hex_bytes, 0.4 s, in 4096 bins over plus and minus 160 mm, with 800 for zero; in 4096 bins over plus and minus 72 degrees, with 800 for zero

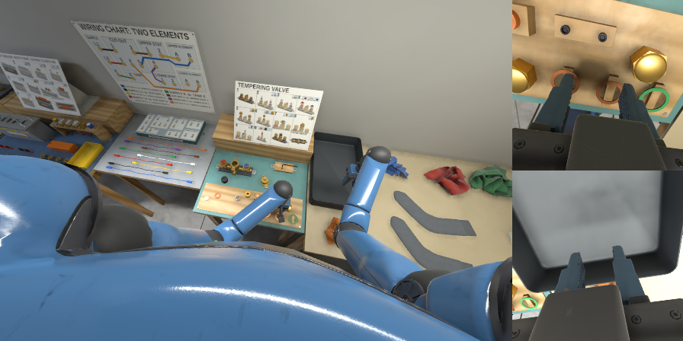R 448 741 357, 0 100 0, 98 0 -19, 36. L 101 825 260, -1 100 1, 98 1 -19, 56. Base. Head 11 60. Camera 882, 0 87 50, 100 0 0

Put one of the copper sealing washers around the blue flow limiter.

8008008008008008009F16DF910842800800800686800800800800800
